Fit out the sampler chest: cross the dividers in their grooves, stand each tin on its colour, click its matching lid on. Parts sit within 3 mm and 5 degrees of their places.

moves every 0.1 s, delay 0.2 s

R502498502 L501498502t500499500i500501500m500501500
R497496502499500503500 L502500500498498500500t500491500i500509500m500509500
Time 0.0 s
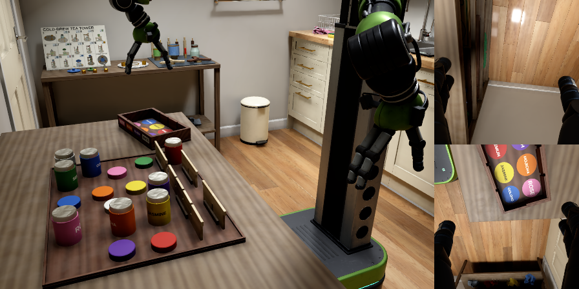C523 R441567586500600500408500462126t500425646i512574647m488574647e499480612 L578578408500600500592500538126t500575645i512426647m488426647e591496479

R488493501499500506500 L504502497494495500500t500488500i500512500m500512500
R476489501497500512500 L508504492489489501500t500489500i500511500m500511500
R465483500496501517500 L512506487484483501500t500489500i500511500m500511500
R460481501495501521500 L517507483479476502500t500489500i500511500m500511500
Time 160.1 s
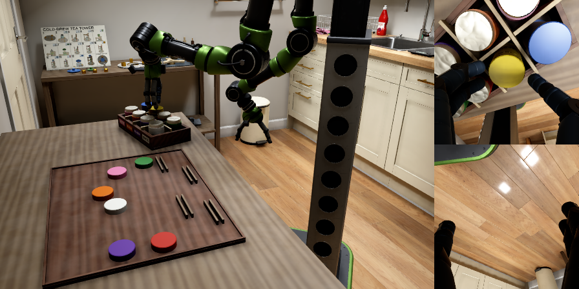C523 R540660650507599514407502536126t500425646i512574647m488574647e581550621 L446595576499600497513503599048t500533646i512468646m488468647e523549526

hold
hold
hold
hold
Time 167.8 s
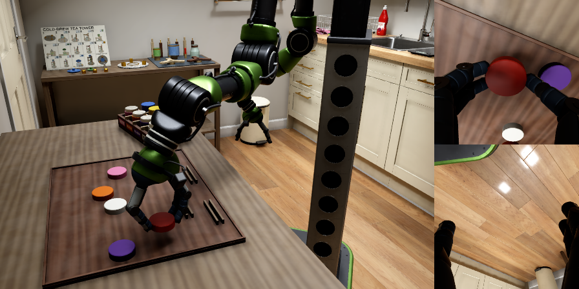C523 R540660649507599514407502536126t500425646i512574647m488574647e580550622 L472599413503600501417503445041t500530644i512472647m488472647e526547500

L492476575501524500500i500518495m500518495
L491485578501526499500
L491491579501528499500t500480494i500517495m500517495
L491495579501530500500
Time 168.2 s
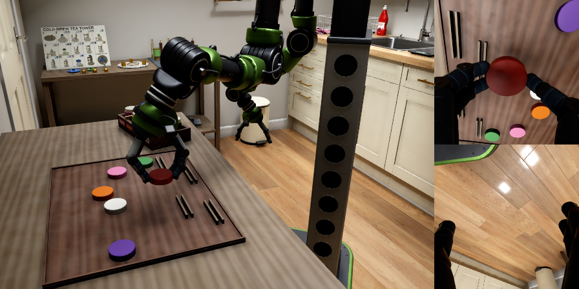C523 R540660649507599514407502536126t500425646i512574647m488574647e580550622 L469589433503600500407503464042t500531645i512472647m488472647e530549510

L492497579501532500500t500481495i500516496
L492499579501533500500
L492500580501535500500
L491500580501537500500
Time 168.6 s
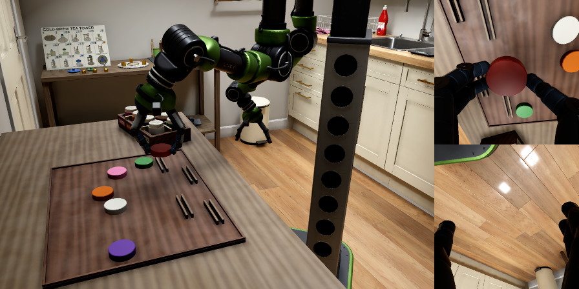C523 R540660649507599514407502536126t500425646i512574647m488574647e580550622 L466586460504600499400504497042t500531645i512472647m488472647e539550523

L491501580502538500500
L491501579502539500500
L491500579501540500500
L491500580501541500500
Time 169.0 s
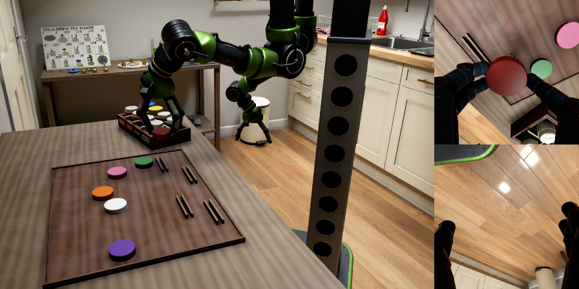C523 R540660649507599514407502536126t500425646i512574647m488574647e580550622 L463586487504600497408505539042t500531645i512472647m488472647e548549528

L491500580501542500500
L491501579502542500500
L491501579502541500500
L491502579501540500500
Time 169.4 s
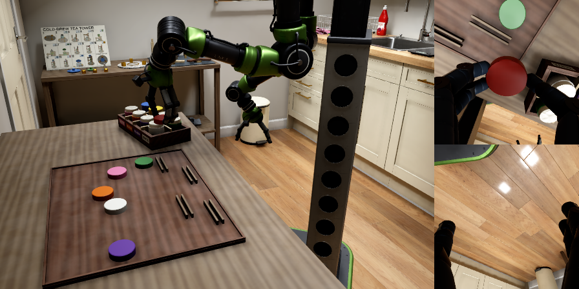C523 R540660649507599514407502536126t500425646i512574647m488574647e580550622 L460586517502600495441505581042t500531645i512472647m488472647e551549523

L491504580501538500500
L492508577501536500500
L493512571502532500500
L495516555502524500500
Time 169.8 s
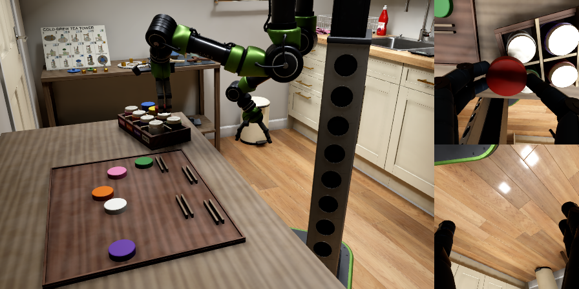C523 R540660649507599514407502536126t500425646i512574647m488574647e580550622 L457587544500600494484506599042t500531645i512472647m488472647e541550520

L497518538501516500500
L498514520501508500500
hold
L500502502501501500500
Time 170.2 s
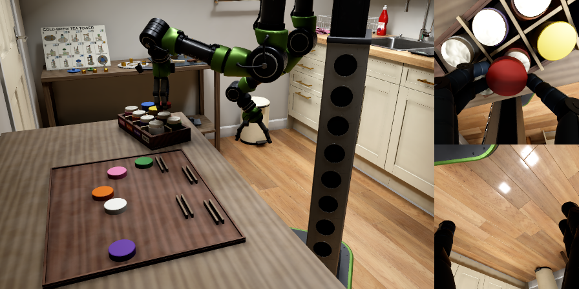C523 R540660650507599514407502536126t500425646i512574647m488574647e581550622 L455593562499600495511505599042t500531645i512472647m488472647e534550521

hold
hold
L501502499
L501505498
